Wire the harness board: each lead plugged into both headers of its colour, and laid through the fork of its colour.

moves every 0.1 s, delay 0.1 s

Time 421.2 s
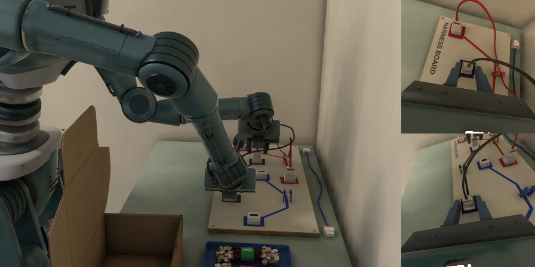C518 R517629536506558582600501492035e488537453 L542626596507577564599500490034e463582556

R498478488499501499500 L489480493e490505496
R497471487498502499503 L485474495500500500503e486509501
R496463488495504499500 L482468501e486511512
R494458491492506499500 L482464508500500500500e489509514
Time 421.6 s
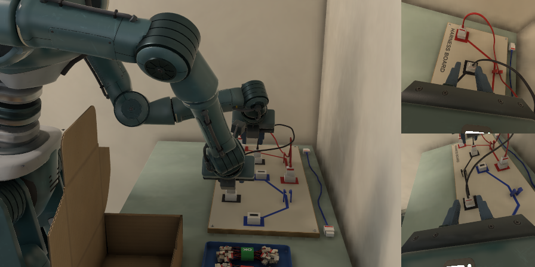C518 R517619530509559580599499489038e489529446 L537616594507577564599500490037e459584555

R493454496489508498500 L485462515499501499500e494505512
R492453498487510498500 L489461520e499502509
R491453499485511497500e494473484 L494463519498502498500e504500508
R490456500485511497500e497469498 L498467513498503497500e507498506
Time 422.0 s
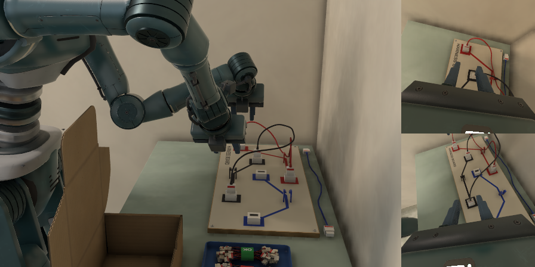C518 R514599528521571567597493477038e487515435 L531600601509577563599498488037e456586560

R492462501486510498500 L500473506498503497500e506497503
R493470501489507499500 L500479500498502497500e505497500
R495479501492504499500 L501487495
R497487500494502500500 L501493492499501499500
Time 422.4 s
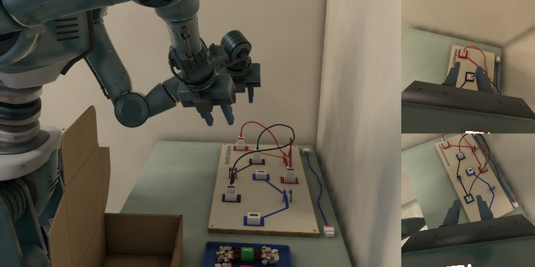C518 R511584528531581550593484467038e486501437 L530589602515579559599493485037e459585562

R499494500 L501497494
hold
hold
hold
hold
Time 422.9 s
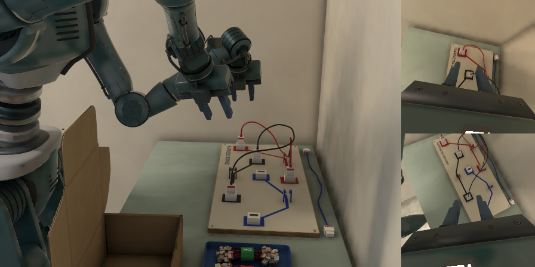C518 R511582528532583546593483467038e485496439 L531588600516579559598492484037e459585561

hold
B500504500
B500510499
B499518499
B499524499
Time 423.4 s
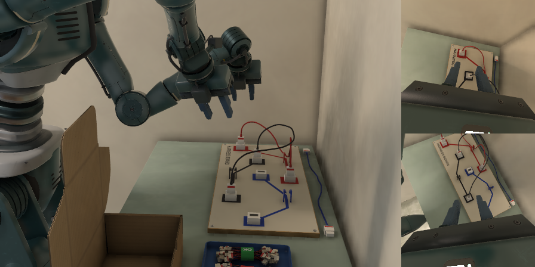C518 R511582530532583547593483467038e485496441 L531588602516579559598492484037e459585562

B499529498
B500533497
R500500500 B499535497
B499534498
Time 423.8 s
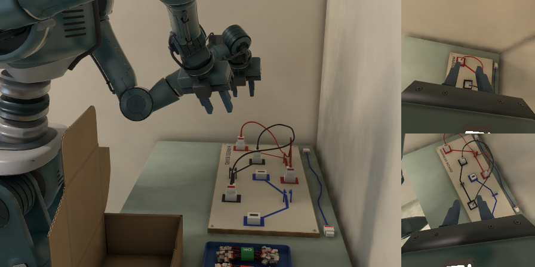C518 R512582542532583546593483466038e485496452 L532588614516579559598492483037e460585573

B499533498
B499530498
B499526498
B500519499
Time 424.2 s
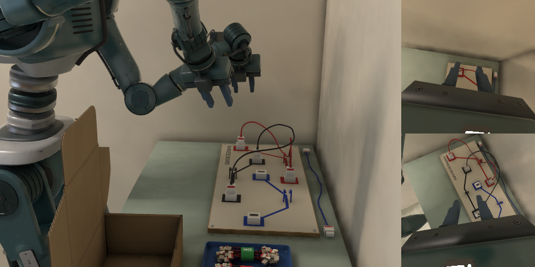C518 R512582554532583546592483466038e486496465 L533588626516579559598492483037e461585587

B500512499
B500506500
hold
hold
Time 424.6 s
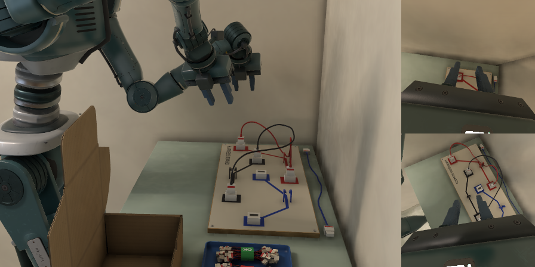C518 R513582560532583546592483465038e486496471 L534588632517579559598492482037e462585593

hold
hold
hold
R503496500499500500500 L499499498499502501503
R507491499497500500500 L498498496497504502500
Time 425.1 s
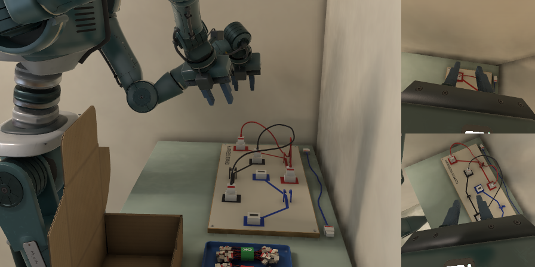C518 R513582560532583546592483465038e486496471 L534588632517579559598493482037e462585593

R513485499495501500500 L496497493495506504500
R516480498494501500500 L495496491494508505500e502497491
R518477498493501500500 L494495489494510505500e502495485
R517478498493501500500 L494495489494509505500e502496487
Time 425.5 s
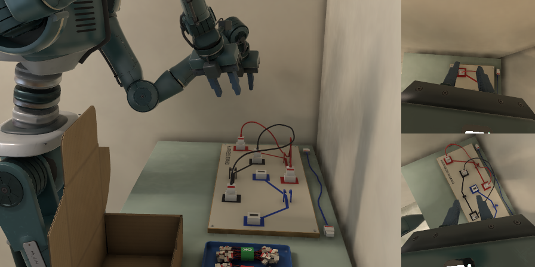C518 R518575559533586539592480466038e485490474 L532587629517584551596497473040e462584591

R514483498494501500500e496487509 L495496492495507505500
R509488499496501500500 L497498495496505503500
R505494499
R502498499
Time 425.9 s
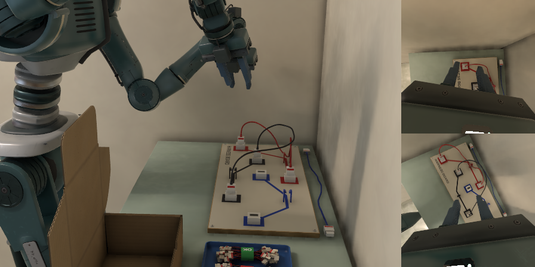C518 R524568558534588532591478466038e483484478 L531585626518588544593499464040e463583588

L500500499500500501500
hold
R500500501
hold
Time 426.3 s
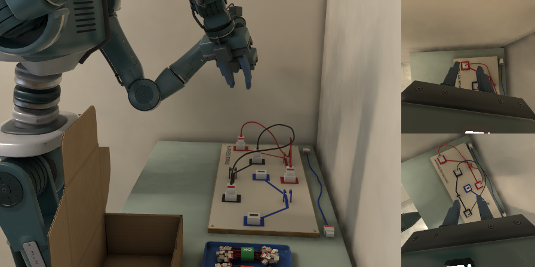C518 R524568558534588532591478466038e483484478 L530585625517588544593500464040e464583588

R501501500500500500497
R505506500500502500500
R510513500501504500496
R519524500501508499500
R528533500502512499500
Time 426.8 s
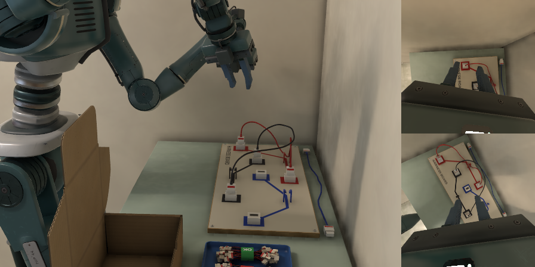C518 R526571558535588532590478463031e484486479 L530585625517588544593500464040e464583588

R534541500502515499500
R536544500502516498496
R537546500502516498500e513546517
R536545499502515498494e510549515
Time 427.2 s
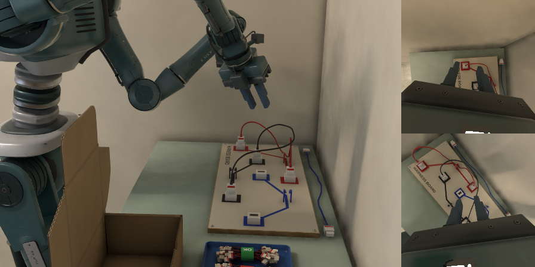C518 R537584558541587527583478448027e489497487 L530585625517588544593500464040e464583588

R532540499502512499500e506544515 L500500500
R526534501501509499500e503543513 Le499500500
R519526502501506499500
R513521502
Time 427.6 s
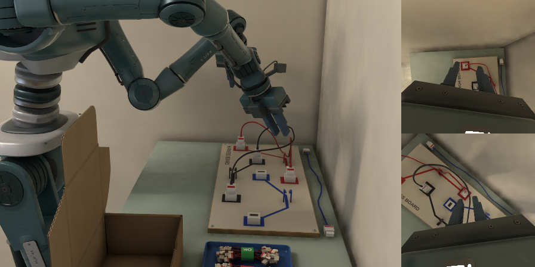C518 R552603559547586521570478432021e492516493 L531585625517588544593500464040e463582588

R510513502
R505508502500500500479
R502504501
hold
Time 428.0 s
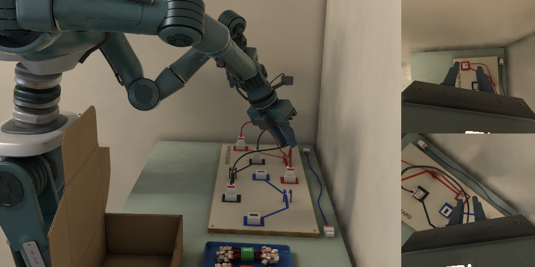C518 R556610560548585520568478430021e492524496 L530585625517588544593500464040e463583588

hold
hold
hold
hold
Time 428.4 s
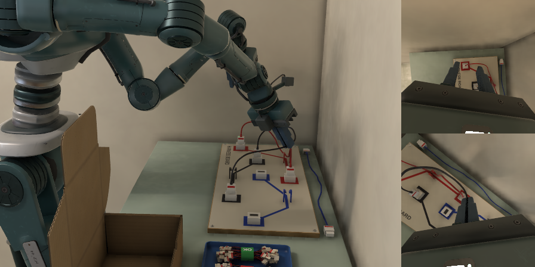C518 R556610560548585520568478430003e492525496 L530585625517588544593500464040e463583588

R496498500499498500500
R491496501497495500500
R484494501495491501500
R477492501493487503500
R469493501490483504500
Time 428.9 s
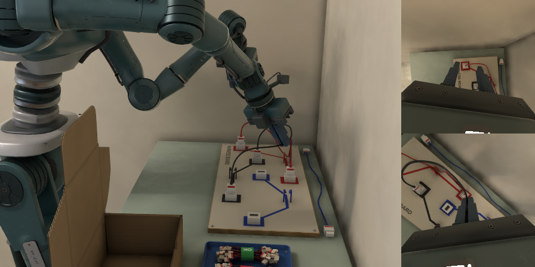C518 R553609560546586520573476436003e492522495 L530585625517588544593500464040e463583588

R464496502489480503500
R463505502488479503500
R463513502488479504500
R466521502489481504500
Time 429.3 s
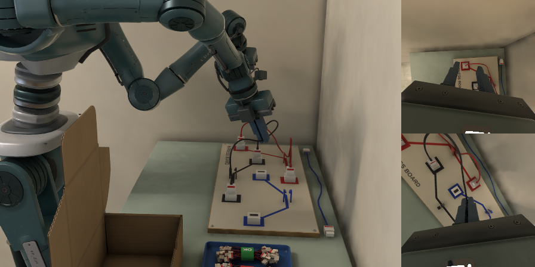C518 R539608561537591518588471462003e492516493 L530585625517588544593500464040e463583588

R469526502491482504500
R475527501492485503500e499518503
R480524500494489502500e499518502
R487517500496493501500e499513502
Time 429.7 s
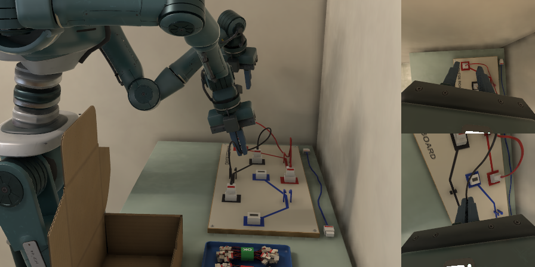C518 R526617561528595513596473491003e492520496 L530585625517588544593500464040e463582588

R491511500497495501500e499511499
Re499508496
R499501500
hold
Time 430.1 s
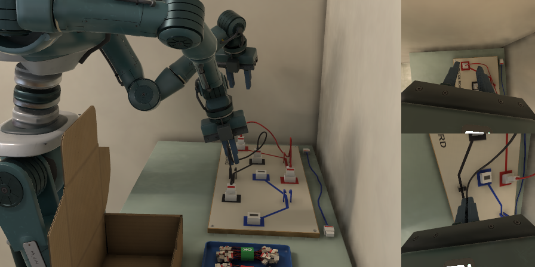C518 R522622561526596511596474499003e492525496 L530585625517588544593500464040e463583588

hold
R500500500
hold
R500500500500499500500
R500502500500497500500
R500505501500495500500
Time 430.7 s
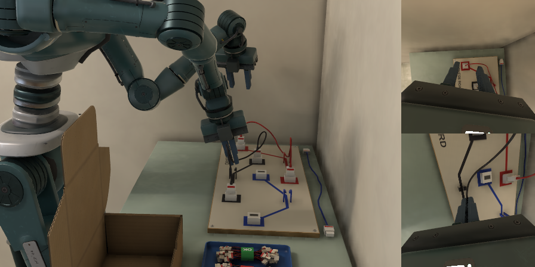C518 R522622561526596511596474500003e492525496 L530585625517588544593500464040e463583588

R500509501500492500500
R501511502500490500500
R501512501500492500500
R500513500500495500500
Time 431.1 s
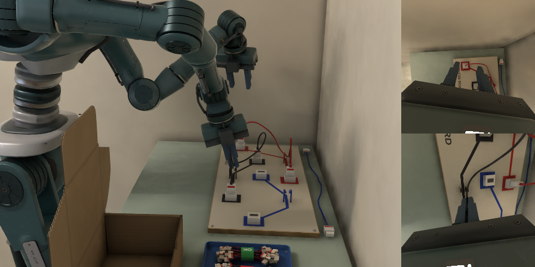C518 R522626562525596513596474510003e492528496 L530585625517588544593500464040e463583588

R500513500
R499513500
R500510500e498512499
R500507500500502500500e497513495
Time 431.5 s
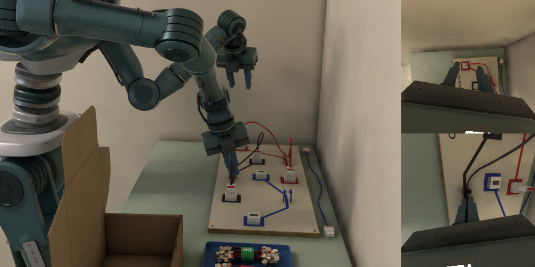C518 R522631562524596514595474514003e491532497 L530585625517588544593500464040e463583588

R496503500500508500500e498512497
R493501500500515500500
R493499501500519500500
R495497501500518500500
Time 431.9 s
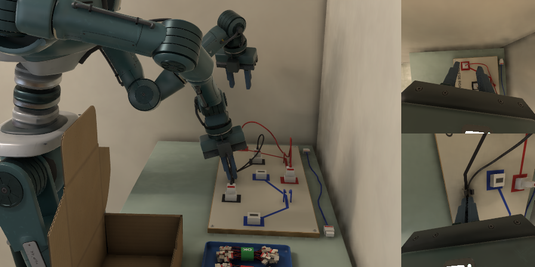C518 R520633562526596512596474504003e490536496 L530585625517588544593500464040e464583588

R497498501500512500500
hold
hold
hold
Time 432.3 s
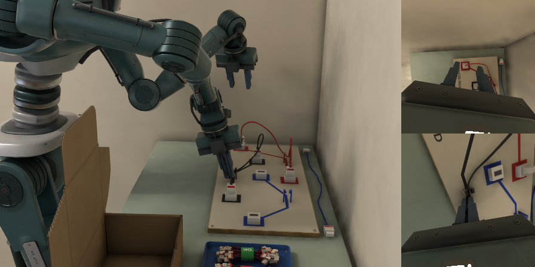C518 R519632562528596507595474487003e490537497 L530585625517588544593500464040e464583588

R500500500500500500512
hold
hold
hold
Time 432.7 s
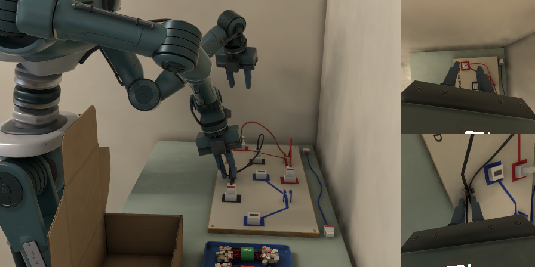C518 R519632562528596507595474487015e490537497 L530585625517588544593500464040e464583588

R500499500
R499496500
R498490499500500500504
R496483499
R496474499500500500504
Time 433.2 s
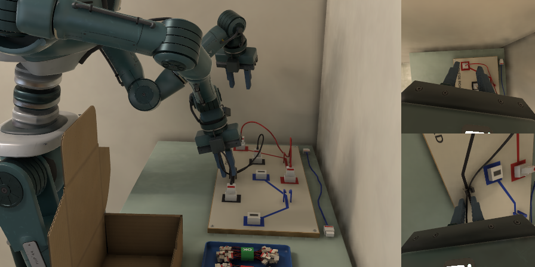C518 R518630562528596507596474487018e490535497 L530585625517588544593500464040e464583588

R495466499
R496462499
R495462499
R497469499
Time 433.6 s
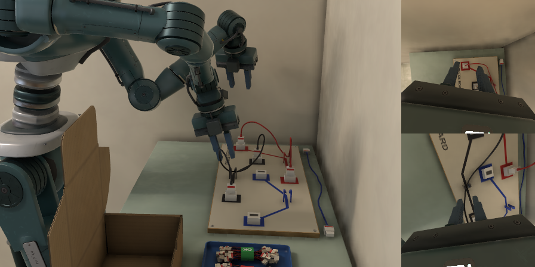C518 R516617562528596507595473487022e492527493 L530585625517588544593500464040e464583588

R498478500
R499488500
R499495500
R500499500500499500500
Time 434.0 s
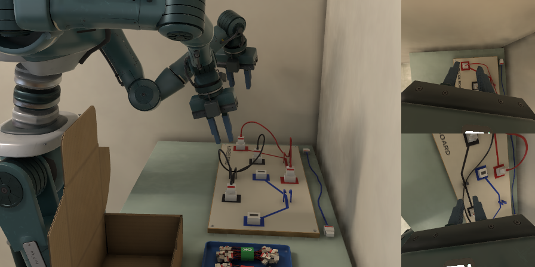C518 R515607561528596507595474486022e492520491 L530585625517588544593500464040e464583588

hold
hold
R501499498501500500503 L501501500501502500500
R503498496501500499505 L503502499502505501500
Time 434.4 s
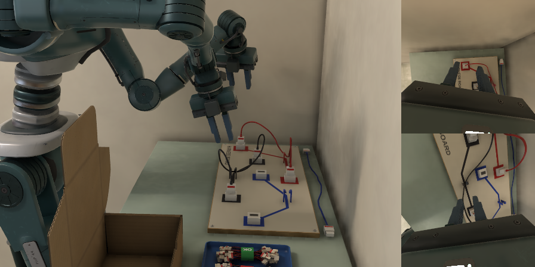C518 R515607561528596507596474487022e492520490 L530585625517588544593500464040e464583588

R506497494501499498500 L507503498503510503500
R508496491502499498503 L510505497504514504503
R511495488503499497500 L513506497505519505500
R513493486503499496503 L516507496506522506500e499500500
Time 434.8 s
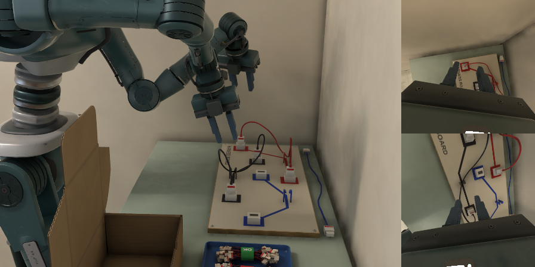C518 R518606559529595510595472488030e492519487 L533587625520587545588505452043e463584589

R514493484503498496500 L517508495506524507500e500499500
R516492483504498495500 L518508495506525507500
R515493483504498495500 L516506496507525508500
R515494483504499496505 L514505497507525509500e502499502
